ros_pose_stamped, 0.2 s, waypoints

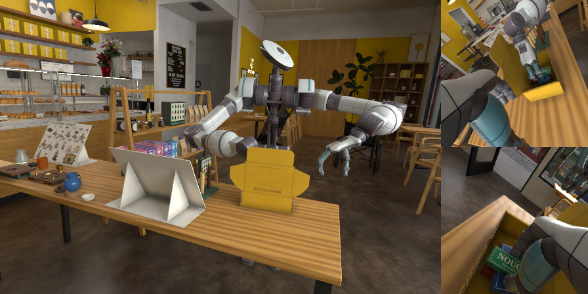R 658 26 58, 1 0 -100, 10 100 0, 37, tips 22 27 153, 30 85 155, 6 85 154. L 693 297 209, 6 -4 -100, -32 94 -6, 94, tips 22 -2 154, 29 -116 155, 6 -117 155. Base. Camera 1881 58 530, -95 -22 -21, -23 97 4
right_pose: {position: {x: 0.6576, y: 0.0256, z: 0.0579}, orientation: {x: 0.048, y: 0.999, z: 0.002, w: 0.004}}
right_gripper: {position: 0.0374}
right_thumb: {thumb_x: 0.0216, thumb_y: 0.0269, thumb_z: 0.1534}
right_index: {index_x: 0.0299, index_y: 0.0850, index_z: 0.1550}
right_middle: {middle_x: 0.0059, middle_y: 0.0846, middle_z: 0.1544}
left_pose: {position: {x: 0.6930, y: 0.2973, z: 0.2089}, orientation: {x: -0.165, y: 0.986, z: -0.025, w: 0.029}}
left_gripper: {position: 0.0944}
left_thumb: {thumb_x: 0.0216, thumb_y: -0.0015, thumb_z: 0.1538}
left_index: {index_x: 0.0294, index_y: -0.1161, index_z: 0.1552}
left_middle: {middle_x: 0.0057, middle_y: -0.1166, middle_z: 0.1546}
base: {forward: 0.0000, left: 0.0000, turn_left: 0.000}

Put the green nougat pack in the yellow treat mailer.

right_pose: {position: {x: 0.6576, y: 0.0256, z: 0.0689}, orientation: {x: 0.048, y: 0.999, z: 0.002, w: 0.003}}
right_gripper: {position: 0.0387}
right_thumb: {thumb_x: 0.0216, thumb_y: 0.0259, thumb_z: 0.1534}
right_index: {index_x: 0.0299, index_y: 0.0851, index_z: 0.1544}
right_middle: {middle_x: 0.0059, middle_y: 0.0851, middle_z: 0.1541}
left_pose: {position: {x: 0.6992, y: 0.2932, z: 0.2080}, orientation: {x: -0.083, y: 0.995, z: -0.040, w: 0.041}}
left_gripper: {position: 0.0781}
left_thumb: {thumb_x: 0.0216, thumb_y: -0.0115, thumb_z: 0.1538}
left_index: {index_x: 0.0294, index_y: -0.1090, index_z: 0.1552}
left_middle: {middle_x: 0.0057, middle_y: -0.1055, middle_z: 0.1546}
